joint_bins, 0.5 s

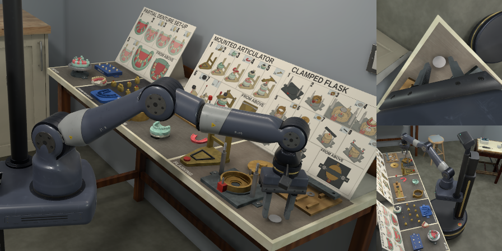R joints 34 64 23 0 93 67, 603 -363 22, -1 0 -100, -98 18 1, 46. Torso joints 361. Base. Camera 77 -1269 690, 26 88 -41, 97 -24 10

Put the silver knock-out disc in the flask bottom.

128 129 131 128 124 128 107 128 128 128 128
